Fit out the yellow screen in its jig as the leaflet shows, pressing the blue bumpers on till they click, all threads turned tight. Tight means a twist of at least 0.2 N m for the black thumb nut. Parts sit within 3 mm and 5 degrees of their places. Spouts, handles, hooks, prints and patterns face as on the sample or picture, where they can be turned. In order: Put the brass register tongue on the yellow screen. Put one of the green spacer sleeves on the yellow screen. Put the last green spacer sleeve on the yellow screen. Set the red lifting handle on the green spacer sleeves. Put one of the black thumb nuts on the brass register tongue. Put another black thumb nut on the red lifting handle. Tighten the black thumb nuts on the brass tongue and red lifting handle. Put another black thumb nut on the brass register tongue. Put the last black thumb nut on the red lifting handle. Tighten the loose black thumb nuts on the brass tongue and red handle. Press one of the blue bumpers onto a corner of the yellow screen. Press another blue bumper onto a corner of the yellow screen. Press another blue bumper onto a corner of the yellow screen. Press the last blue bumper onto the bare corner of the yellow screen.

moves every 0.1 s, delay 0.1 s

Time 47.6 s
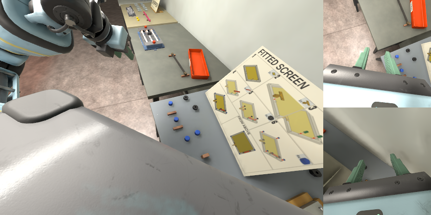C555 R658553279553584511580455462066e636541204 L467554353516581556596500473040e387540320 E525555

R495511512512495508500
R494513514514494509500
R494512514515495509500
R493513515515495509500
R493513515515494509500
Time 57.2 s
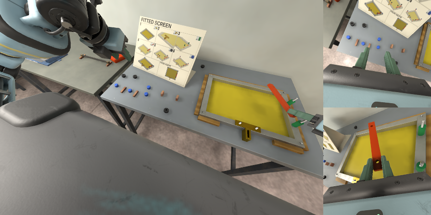C554 R632593325478549584595529508022e636560202 L458555350512581557598500480040e381540311 E521554

E411475
E423479
E452487
hold
hold
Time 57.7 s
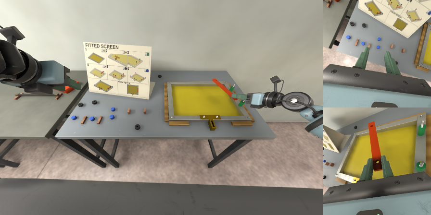C548 R593595364450549572587529541022e639561250 L421556327491581558599500515040e362542264 E501548

hold
hold
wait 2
R507499503499505496500
R514498506498511491500
R516498507499514489500
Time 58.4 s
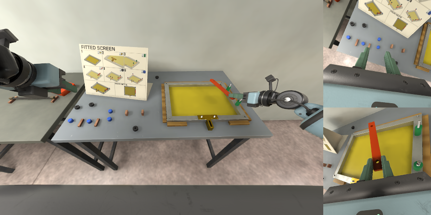C548 R595595366459553574591524534022e640559251 L420556327491581558599500516040e362542263 E500548

R516500507500514489500
R517501507500514490500
R517502508501514490500
R516505508502514491500
R514508506502512492500
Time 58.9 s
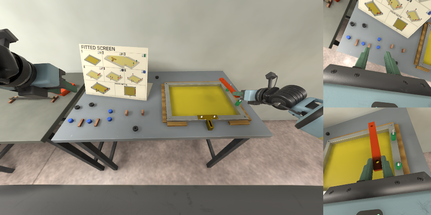C548 R604596370490558581599506509022e639561253 L420556327491581558599500516040e362542263 E500548

R508506504502507495500
R503502502
R501500500
hold
hold
hold
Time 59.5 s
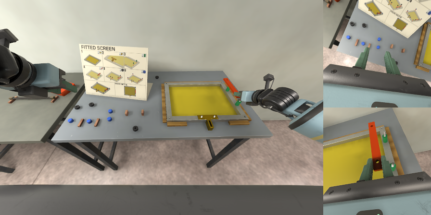C548 R607598371497557582600502502022e638562254 L420556327491581558599500516040e362542263 E500548

R508502500
R516504500
R520505500
R519506500500501499500
R515507500
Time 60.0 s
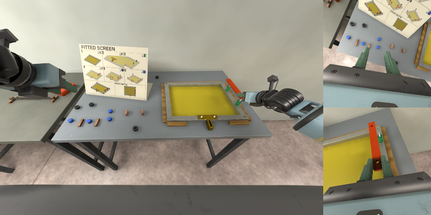C548 R614600371498557582600501502022e639561252 L420556327491581558599500516040e362542263 E500548

R510507500
R506504500
hold
R500500500
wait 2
R500501501
R500503501
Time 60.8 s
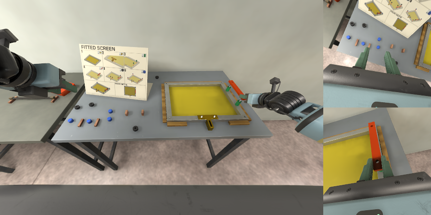C548 R617602371498557582600501501022e639562252 L420556327491581558599500516040e362542263 E500548

R500505500
R500505500
R500505500
R500506500
R500506500
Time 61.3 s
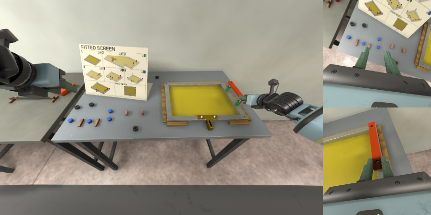C548 R617604371498557582600501501022e639563252 L420556327491581558599500516040e362542263 E500548

R500505500
R500505500
R500506500
R500506500
R500506499
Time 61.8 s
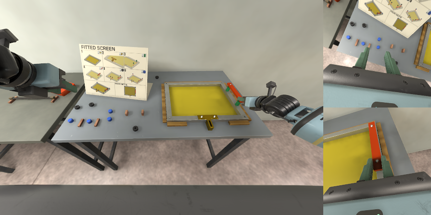C548 R617608371498557582600501502022e638564252 L420556327491581558599500516040e362542263 E500548

R500505499
R500505500e500498501
R500506500500499500500
R500508500
R500509500
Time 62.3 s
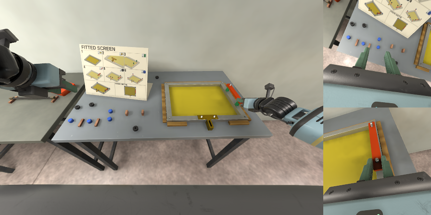C548 R617609371498556583600501502022e638564253 L420556327491581558599500516040e362542263 E500548

R500501501499500500500
hold
hold
hold
hold
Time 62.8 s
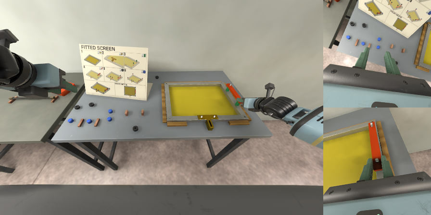C548 R617609371498556583600501502022e638564253 L420556327491581558599500516040e362542263 E500548

hold
R500501499500500500520
hold
hold
hold
hold
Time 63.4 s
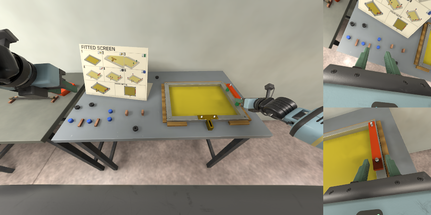C548 R617609371498556583600501502042e638564253 L420556327491581558599500516040e362542263 E500548

hold
R501485500 L494509509499499500511
R500471499499500500500 L487520518497498499500
R493466491496501501500 L482528525496498498500
R485471481493502501500 L479532529496497498500
R479478470490503501500 L478534531496497499500
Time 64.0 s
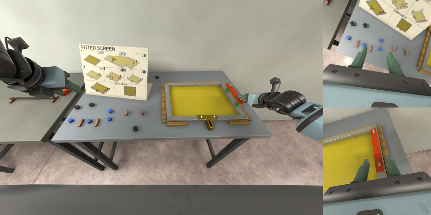C548 R615598368498559580600502501042e640558250 L415565335491584554598499519051e361546262 E500548

R474486461487504502500 L478534531495497499500
R471491457485504502500 L478534532495497499500
R470494455484504501500 L478534532496497499500
R469496454483505501500 L478535532496497499500
R469496455484505501500e499495506 L478534531496497499500
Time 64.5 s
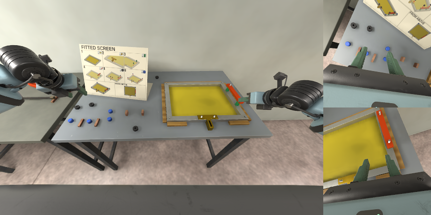C548 R600592346502578563600503493042e642554248 L403584352489588545597499524051e365552267 E500548

R469496456484505501500e498496509 L479535530496497499500e510508515
R471496457485505501500 L480537528496497499500
R474497463487505500500 L483536525497497499500
R479498471489504500500 L486536521498498499500
R488499483 L490534516499498500500
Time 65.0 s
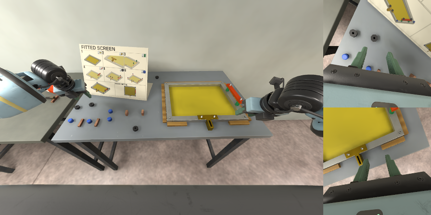C548 R586590324506591541599500484042e640553253 L392603367489592538595499530051e371558275 E500548

R496500494 L494530510499499500500
R499501499499500500500 L498518504
L499506501
hold
hold
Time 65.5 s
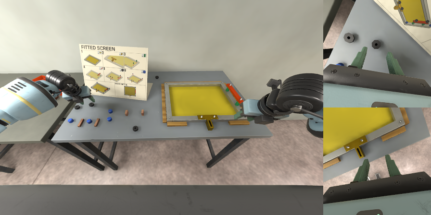C548 R584590321507593537598500483042e640553254 L390614370489592536595499531051e373561277 E500548

hold
hold
L497507506500492500500
L494514511499485500500
L495519511499484500500
L495519509500487500500
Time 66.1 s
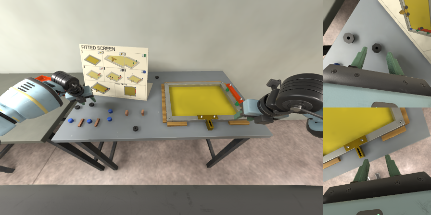C548 R584590321507593537598500483042e640553254 L388619374483593533589500546051e378563281 E500548

L497519505501492500500
L499517502501496500500
L499511500500499501500
hold
hold
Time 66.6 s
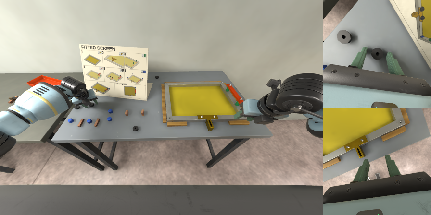C548 R584590321507593537599500483042e640553254 L387626375480593532585500553051e381566283 E500548

L501499500500500500460
L500499500500500500460
L500500500500500500460
L500500500500500500463
hold
hold
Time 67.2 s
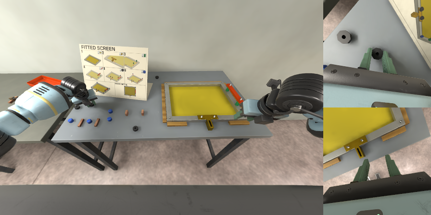C548 R584590321507593537598500483042e640553254 L387625375480593532585500553026e381566283 E500548

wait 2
R485502501499497500509 L500487500
R468504501498493500500 L500472500
R455505502498490500500 L501463499
R449506502499488500500 L503462495500501500500
R445506502499488500500e470513540 L506461490501503500500
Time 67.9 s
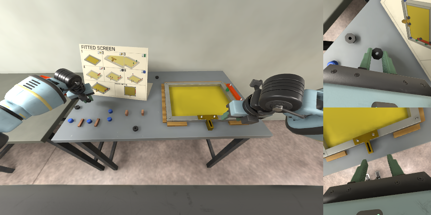C548 R566592322502594535600500496051e632560268 L388611374480592533585500552026e378561282 E500548

R445506502499488500500 L510463484502504500500
R445506502499487500500 L514464478503505500500
R445507501499487500500 L517465474503506501500
R445506502499487501500 L519465471503506501500
R445507501499487501500 L521466469503507501500
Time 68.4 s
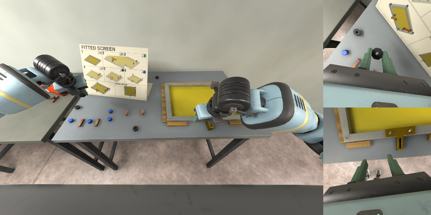C548 R537596323493594533598500520051e612567287 L395592363482590540590498544026e369554273 E500548

R446507502500488500500 L522468468503507501500
R446506502500488500500 L522469467504507501500
R446506502500487501500e459501520 L522469467504507501500e489486484
R446506501501487501500 L522470467504508501500
R446506501501487501500 L522469468504508501500
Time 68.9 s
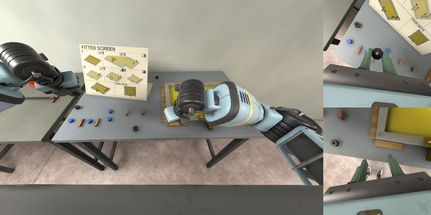C548 R507599324486594530591500542051e589569299 L407575345486586549595498531026e363548264 E500548

R445507502501487501500 L522469468504507502500
R446508502501488501500 L521470469504506502500
R447510502501488501500 L520472470503506502500
R450514502502488501500 L518475474503506502500
R456518502502489502500 L515481480503505501500
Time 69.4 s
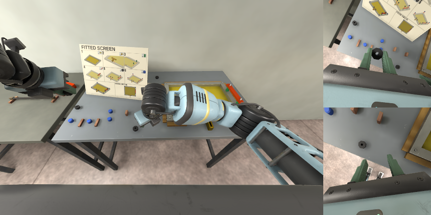C548 R478604325478594528578500562051e565570304 L418559328489582557598500519026e361543262 E500548

R467523501501492502500 L509489489
R479525501501495501500
R490516501
R498506500
hold
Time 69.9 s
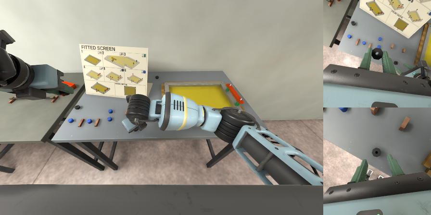C548 R468613325475593527573500569051e558573302 L420556325490581558598500517026e361542262 E500548

hold
hold
hold
R496502504499493500500
R492505508499485500500
R491508509500483500500
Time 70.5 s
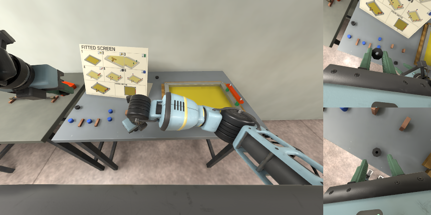C548 R467614327473593524568501574051e557573302 L420556325490581558598500517026e361542262 E500548

R493512508500485500500
R496516505500490500500
R498518502500495500500
R500518500
R500516500
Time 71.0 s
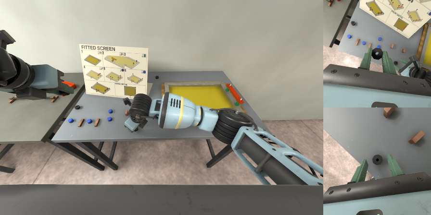C548 R464621329469593518552501585051e556575301 L420556325490581558598500517026e361542262 E500548

R500511500
R500504500
hold
R500500500500500500460
R500500500500500500460
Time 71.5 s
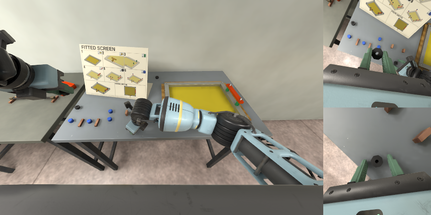C548 R464625329468593518552501585050e556576301 L420556325490581558598500517026e361542262 E500548

R500500500500500500460
R500500500500500500472
hold
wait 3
R500485500
R501469501 L502501500
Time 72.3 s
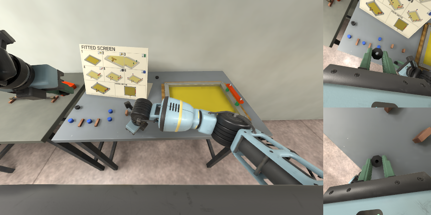C548 R464625329469593518552501585026e556576301 L420556325490581558598500517026e361542262 E500548

R506460502500502500500 L513506500498503501500
R513462502499505499500 L525514500496507501500
R525467505498509499500 L536520502495509502500e515505527
R536474507498513499500 L543522502495511502500e520506532
R545480509499516498500 L546524501494512501500e524508533
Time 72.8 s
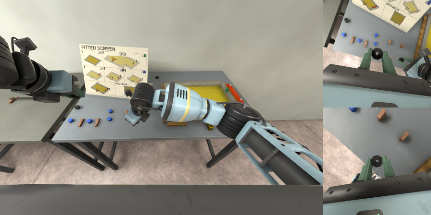C548 R472606331471594520560501580026e564567304 L432563326494584554600503507026e368544274 E500548

R549486510499518498500 L546525501494512501500
R551489510499518498500 L545524501495512500500
R552492510499518498500 L546525501495512500500
R551492510499519498500 L546524502496512500500
R550493510500519499500 L546525502496513500500
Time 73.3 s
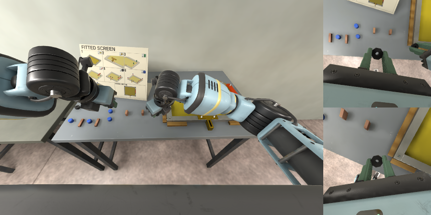C548 R499599336482595527583500556026e583565302 L457576326504589546599504484026e384551289 E500548

R550493510501518499500 L546525501496513500500
R551493510501518499500 L546524501496512500500e531511520
R551493510502518500500 L543523501497512499500e530509516
R551493509502519500500 L541522501497512499500
R550492509502518500500 L536519501497510499500
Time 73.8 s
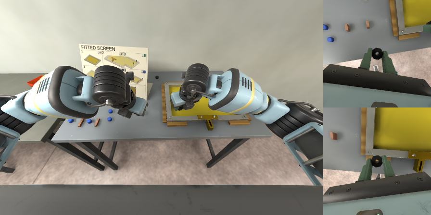C548 R526595341493594533597499524026e601563295 L481589327514592537592502462026e400557299 E500548

R551493510503518500500 L529515501498508499500
R551493510503518500500 L516508500
R548494509503517500500
R541494508503515500500
R533495506503512500500 L499500500
